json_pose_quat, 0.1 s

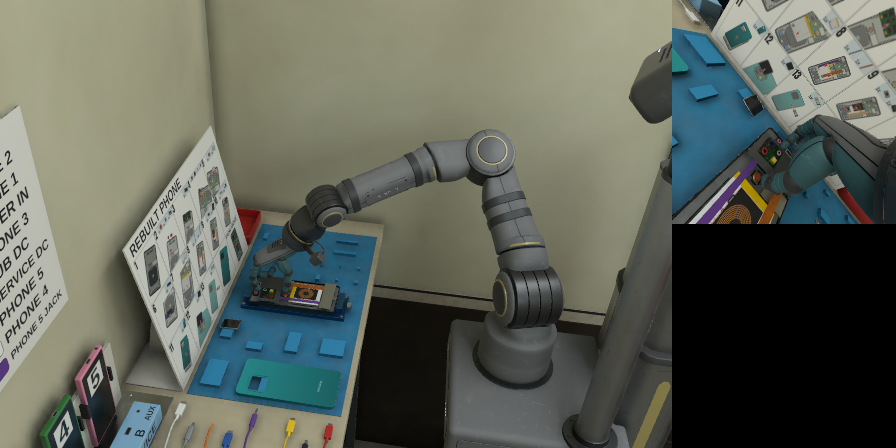R 537 -51 39, -1 0 -100, 99 11 -1, 26, tips 13 13 105, 12 66 106, 5 36 63. Base. Camera 265 979 928, 12 -81 -57, -99 -16 3
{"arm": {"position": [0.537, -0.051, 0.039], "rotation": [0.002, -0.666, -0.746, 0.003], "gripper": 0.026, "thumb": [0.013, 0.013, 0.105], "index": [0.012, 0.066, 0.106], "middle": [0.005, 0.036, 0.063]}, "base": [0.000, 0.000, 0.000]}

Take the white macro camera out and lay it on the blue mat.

{"arm": {"position": [0.537, -0.051, 0.037], "rotation": [0.002, -0.666, -0.746, 0.002], "gripper": 0.011, "thumb": [0.013, 0.017, 0.105], "index": [0.013, 0.065, 0.105], "middle": [0.005, 0.036, 0.062]}}
